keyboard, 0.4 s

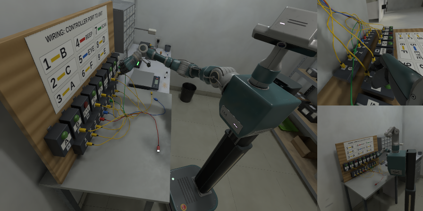R -186 557 956, -72 69 6, -9 0 -100, 3, tips 16 33 123, 16 57 125, 7 45 63, -10 43 56, -22 42 51. Base. Camera 1562, 10 65 76, 99 -15 0

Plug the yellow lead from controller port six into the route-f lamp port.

> a5 f2 x3
